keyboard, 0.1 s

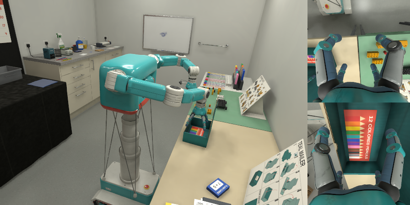R 320 634 1100, 0 100 0, 38 1 -92, 126, tips 0 -81 119, 77 0 121, 0 78 120, -80 0 119. L 317 578 1410, 0 100 1, -38 -1 92, 100, tips 0 57 123, 57 0 123, 0 -56 123, -57 0 123. Base. Camera 1511, 2 41 91, 100 -5 0

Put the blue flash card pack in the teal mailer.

R> a8 r4 s21 e1 L> x1
